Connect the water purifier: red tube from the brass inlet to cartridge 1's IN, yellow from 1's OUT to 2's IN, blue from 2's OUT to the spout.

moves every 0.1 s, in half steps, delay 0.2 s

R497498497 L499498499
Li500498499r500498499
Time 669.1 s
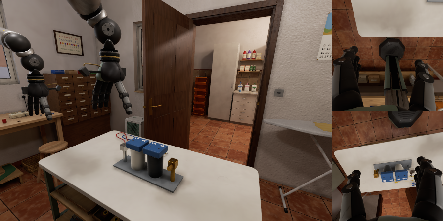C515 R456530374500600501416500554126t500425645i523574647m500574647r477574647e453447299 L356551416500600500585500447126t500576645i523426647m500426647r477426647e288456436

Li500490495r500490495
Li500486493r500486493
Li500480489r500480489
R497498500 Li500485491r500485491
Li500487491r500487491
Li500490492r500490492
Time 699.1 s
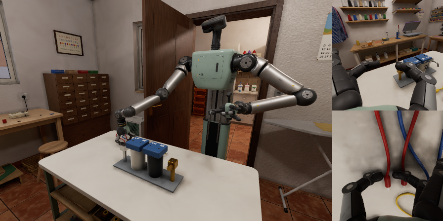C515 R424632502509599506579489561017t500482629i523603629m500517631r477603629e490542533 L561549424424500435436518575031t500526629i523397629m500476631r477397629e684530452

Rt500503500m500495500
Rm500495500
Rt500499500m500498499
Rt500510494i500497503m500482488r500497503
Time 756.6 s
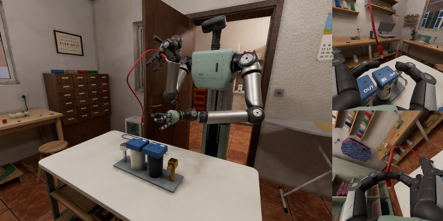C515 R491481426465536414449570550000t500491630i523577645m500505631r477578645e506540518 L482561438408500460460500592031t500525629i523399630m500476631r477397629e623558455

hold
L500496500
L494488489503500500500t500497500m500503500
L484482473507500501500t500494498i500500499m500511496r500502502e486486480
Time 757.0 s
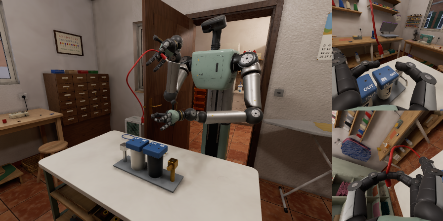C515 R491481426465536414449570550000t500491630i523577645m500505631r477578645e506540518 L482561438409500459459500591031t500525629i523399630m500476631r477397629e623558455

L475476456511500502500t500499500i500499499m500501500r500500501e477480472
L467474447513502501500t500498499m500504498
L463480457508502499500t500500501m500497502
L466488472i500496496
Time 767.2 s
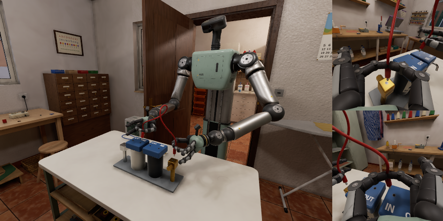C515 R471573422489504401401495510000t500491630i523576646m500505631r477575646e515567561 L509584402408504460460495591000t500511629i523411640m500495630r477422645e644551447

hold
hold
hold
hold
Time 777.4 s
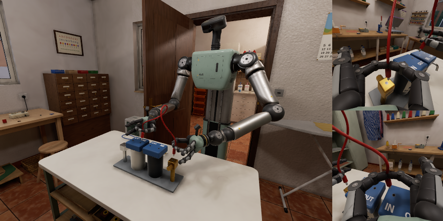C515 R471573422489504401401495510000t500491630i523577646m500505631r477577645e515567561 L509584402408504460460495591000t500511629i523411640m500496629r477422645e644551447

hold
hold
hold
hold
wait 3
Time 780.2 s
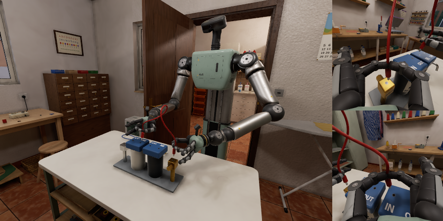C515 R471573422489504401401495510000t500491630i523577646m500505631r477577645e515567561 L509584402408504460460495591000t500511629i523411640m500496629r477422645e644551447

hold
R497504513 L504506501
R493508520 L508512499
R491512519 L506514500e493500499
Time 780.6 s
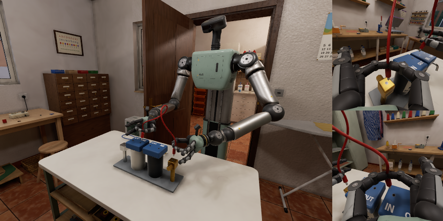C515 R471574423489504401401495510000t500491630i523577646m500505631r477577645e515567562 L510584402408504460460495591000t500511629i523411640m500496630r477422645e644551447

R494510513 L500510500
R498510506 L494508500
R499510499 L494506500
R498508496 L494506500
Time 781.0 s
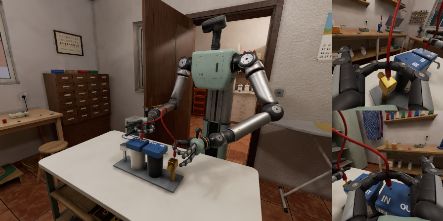C515 R469576425489504401401495511000t500491630i523577646m500505631r477577645e514567564 L510587401408504460460495591000t500511629i523411640m500496630r477422645e643551447

R498508496 L496506502
R500508497 L497506503
R501506499 L497506503
R501504501 Lm500519487
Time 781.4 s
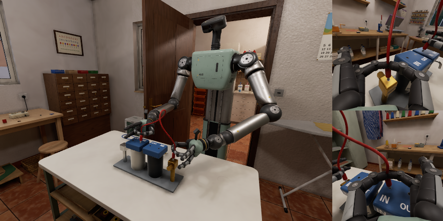C515 R469579424489504401401495510000t500491630i523577646m500505631r477577645e514566562 L509589401408504460460495591000t500511629i523411640m500495630r477422645e641552448

Rt500515488i500501499m500478483r500501500
Rt500518486m500475479
Rt500520484m500472475
Rt500522481m500469471
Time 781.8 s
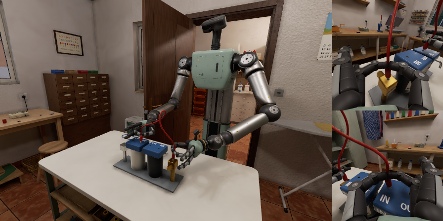C515 R469579424489503401401495510000t500491630i523577645m500505631r477578645e514566562 L509589401408504460460495591000t500511629i523411640m500496630r477422645e641552448

Rt500524479m500467467
Rt500525476m500465462
Rm500465463
Rt500525477
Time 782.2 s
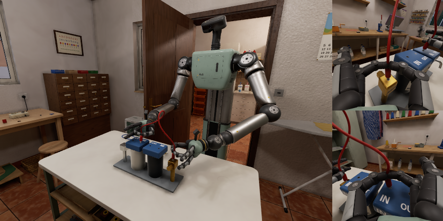C515 R469579424489504401401495510000t500492630i523577645m500505630r477578645e514566562 L508589401408504460460495591000t500511629i523411640m500496630r477422645e641552448

hold
hold
hold
hold
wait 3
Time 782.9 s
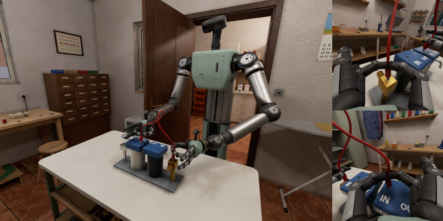C515 R469579424489504401401495510000t500492630i523577645m500505630r477578645e514566562 L509589401408504460460495591000t500511629i523411640m500496629r477422645e641552448

hold
hold
hold
hold
hold
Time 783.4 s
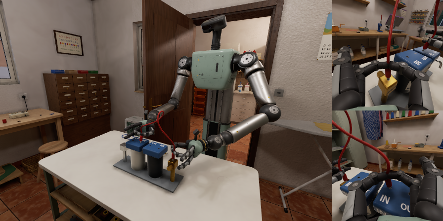C515 R469579424489504401401495510000t500492630i523577645m500505630r477578645e514566562 L509589401408504460460495591000t500511629i523411640m500496629r477422645e641552448

hold
Lt500487491
hold
hold
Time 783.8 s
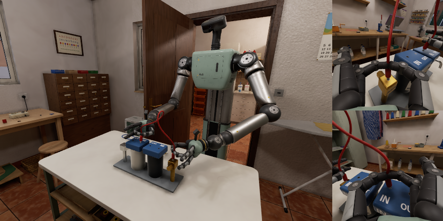C515 R469579424489504401401495510000t500492630i523577645m500505630r477578645e514566562 L509589401408504460460495591000t500511629i523411640m500496630r477422645e641552448

hold
hold
hold
hold
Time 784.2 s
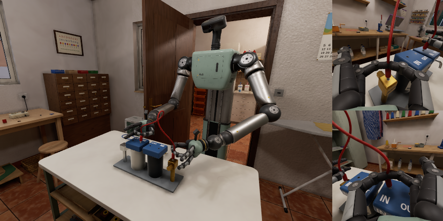C515 R469579424489504401401495510000t500492630i523577645m500505630r477578645e514566562 L509589401408504460460495591000t500511629i523411640m500496630r477422645e641552448

hold
hold
hold
hold
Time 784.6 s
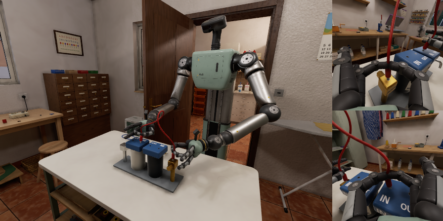C515 R469579424489504401401495510000t500492630i523577645m500505630r477578645e514566562 L509589401408504460460495591000t500511629i523411640m500496630r477422645e641552448

hold
hold
hold
hold
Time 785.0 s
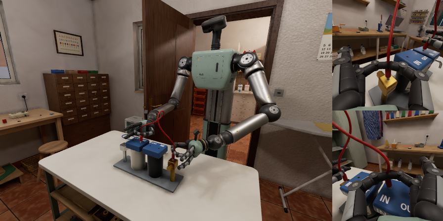C515 R469579424489504401401495510000t500492630i523577645m500505630r477578645e514566562 L509589401408504460460495591000t500511629i523411640m500496630r477422645e641552448

hold
hold
hold
hold
hold
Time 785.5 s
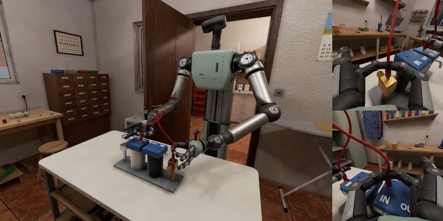C515 R469579424489504401401495510000t500492630i523577645m500505630r477578645e514566562 L509589401408504460460495591000t500511629i523411640m500496630r477422645e641552448

hold
hold
hold
hold
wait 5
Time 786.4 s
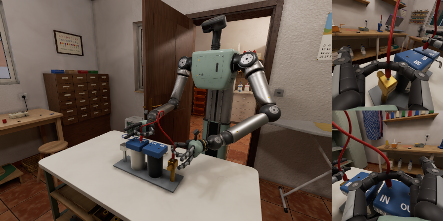C515 R469579424489504401401495510000t500492630i523577645m500505630r477578645e514566562 L509589401408504460460495591000t500511629i523411640m500496630r477422645e641552448

hold
hold
hold
hold
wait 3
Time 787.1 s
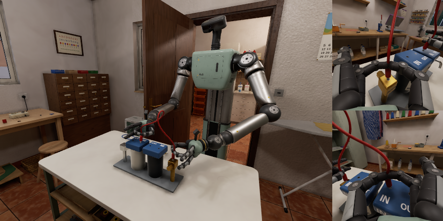C515 R469579424489504401401495510000t500492630i523577645m500505630r477578645e514566562 L509589401408504460460495591000t500510629i523411640m500496630r477422645e641552448

hold
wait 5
R493502499 L502500507
R487502497 L502502513
R489504498 L501504511
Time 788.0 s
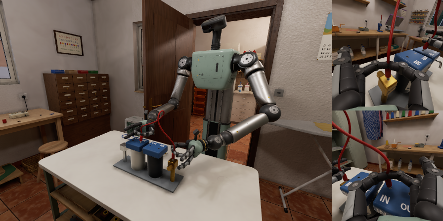C515 R468579424489504401401495510000t500492630i523577645m500505630r477578645e513566561 L509589401408504460460495591000t500510629i523411640m500496630r477422645e641552448

R494508500 L499508507t500485489m500522483
R496516502 L500514503t500483487m500525479
R496522502 L500520503t500480485m500528476
R496524502 L501524501t500479483m500530472
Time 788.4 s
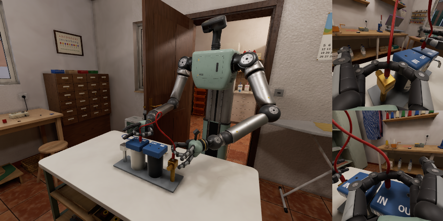C515 R467580423490504401401495510000t500492629i523577645m500505630r477578645e513566560 L509590402408504460460495591000t500510629i523411640m500496629r477422645e641553449

R495532503 L503528500t500477480m500532467
R493538502 L504534501t500476479m500533466
R494540500 L504540501
R493542502 L506542500501500496500
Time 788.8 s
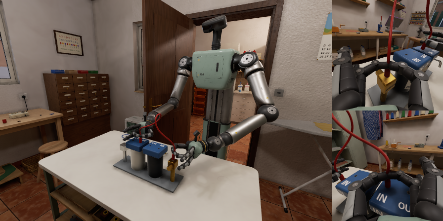C515 R467582423490502401401495510000t500492630i523577645m500505630r477578645e512565559 L509591402408502460460495591000t500509629i523411640m500497629r477422645e639554450

R493546502 L505540497m500533465
Lt500475478
hold
hold
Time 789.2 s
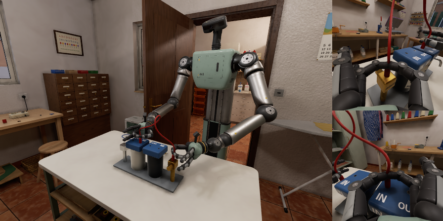C515 R467582423490501401401495510000t500492630i523577645m500505630r477578645e512565558 L509592403408501460460496592000t500509629i523411640m500497629r477422645e638554451

R496530502 L504526498
R499516501 L503512500
R500504503 L501502501e512494492
R500494503 L501494501e507492493
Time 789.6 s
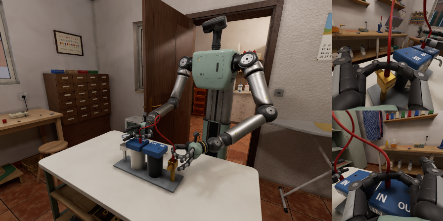C515 R467582423489503401401495510000t500492630i523577645m500505630r477578645e512565559 L509592403408503460460495591000t500509629i523411640m500497629r477422645e639554450

R501492501 L503494503e503496497
hold
Lt500478481i500502501m500531470r500502501
Lt500480485i500504502m500528476r500506503
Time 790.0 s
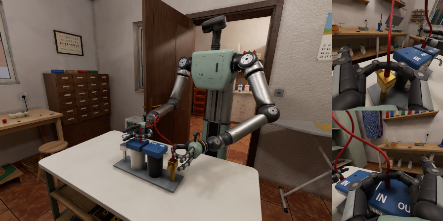C515 R467581423489505401401496510000t500492630i523577645m500504630r477578645e513566561 L509592402409504460460495591000t500509629i523411640m500497629r477422645e640553449

Lt500483488i500505503m500524481r500507503
Lt500486491i500505503m500520486r500505502
L503492503t500487491m500519487r500499500
Li500501500m500519486r500496499
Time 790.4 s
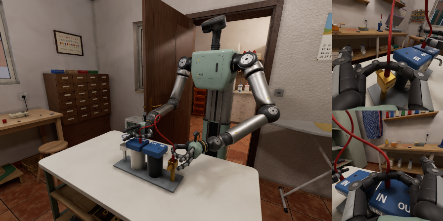C515 R467581423489504401401496510000t500492630i523577645m500504630r477578645e513566561 L509592402408504460460495591000t500509630i523416643m500497630r477428647e641553449

Lt500486490i500498499r500496498
Li500498499r500497499
Lt500485489i500500499m500521484r500498499
Lt500482487i500499499m500524480r500498499
R502496504500500500500 Lt500481486i500499499m500525478
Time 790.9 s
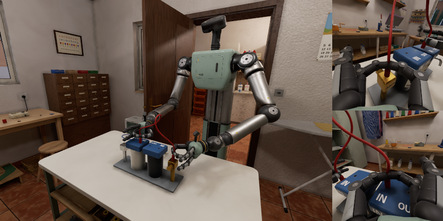C515 R467581423489504401401495510000t500492630i523577645m500504630r477578645e513566561 L509592402408504460460495591000t500510630i523416643m500497630r477424646e641553449

Li500503501
Li500503502
Li500504502
Rt500523479i500501500m500467467r500501499 Lt500483487i500501500m500524480r500498499
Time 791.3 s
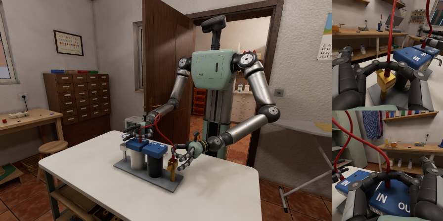C515 R467581423489504401401496510000t500492630i523577645m500504630r477578645e513566561 L509592402408504460460495591000t500509630i523418643m500497630r477423645e641553449

Rt500513488i500509496m500479482r500509495 Lt500492492i500493496m500512489r500490495
R500494503499500501500t500496498i500515492m500502497r500519489 Lt500505498i500486492m500494498r500483490
Rt500488500i500521486m500514501r500518489 Lt500511500i500483490m500484500r500480487
Rt500487500i500518487m500517501r500513491 Lt500512501i500487491m500483501r500487491
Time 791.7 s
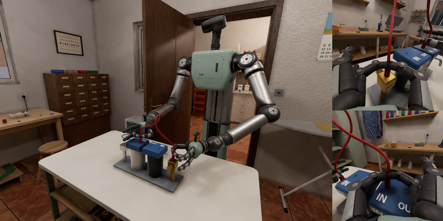C515 R467581423489504401401496510000t500491630i523582643m500504630r477582643e513566561 L509592402408504460460495591000t500510629i523416642m500497630r477418643e641553449

Rt500488500i500511491m500515501r500510492 Lt500511500m500485500r500491493
Rt500495500i500505496m500507501 Lt500505500m500494501r500494496
Rt500499500m500501500 Lt500501499i500496496m500499500
Ri500501499m500498500 Lt500499500i500496497m500502500
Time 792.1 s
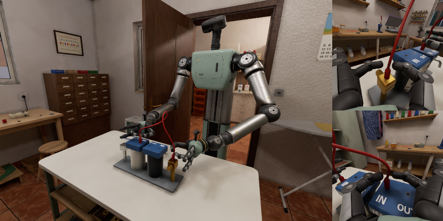C515 R467580423489503401401495510024t500479629i523601630m500521630r477600631e513566561 L509590403408503460460495591024t500521629i523401633m500480630r477401632e641553449

Lm500502500
L503498505i500496497
R503498505m500499500 Li500498498
R502498510 L507498504
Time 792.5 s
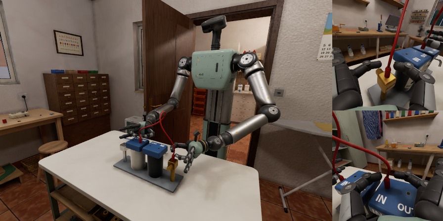C515 R467581423489504401401495510023t500479629i523602629m500520631r477603629e513566560 L509591402408504460460495591023t500521629i523399630m500480630r477398629e641553449

R502496515 L513498506
R503496524 L520496510i500498498
R506496535 L531492517
R506492548 L544492520
